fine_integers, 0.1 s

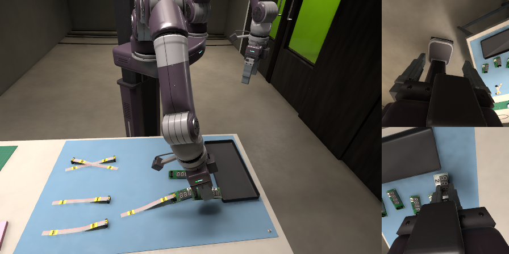R 469 -503 69, 29 19 -94, 58 -81 2, 18. L 413 -24 210, 0 0 -100, 0 -100 0, 94. Camera 581 -870 556, -34 73 -59, 88 47 7
46915,-50312,6939,-28586,-9199,-5216,1783,41302,-2395,20972,-31391,-1,50,9400

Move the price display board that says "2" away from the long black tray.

41689,-48738,6914,-28422,-9403,-5065,0,41313,-2419,20977,-31405,0,16,9400
